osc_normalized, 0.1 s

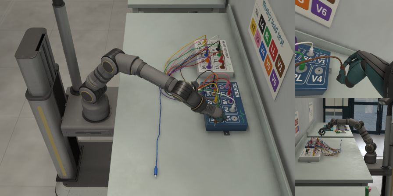R 591 -243 951, 27 20 -94, 87 -48 14, 2, tips 15 28 90, 16 49 92, 6 38 53. Base. Camera 331 -1053 1917, -1 69 -72, 100 1 -1

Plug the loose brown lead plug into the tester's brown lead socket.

[0.062, 0.023, 0.015, 0.126, -0.053, -0.054, 1.00, 0.000, 0.000, 0.000, 0.000, 0.000, 0.000, 0.000, 0.000, 0.000, 0.000, 0.000, 0.000]
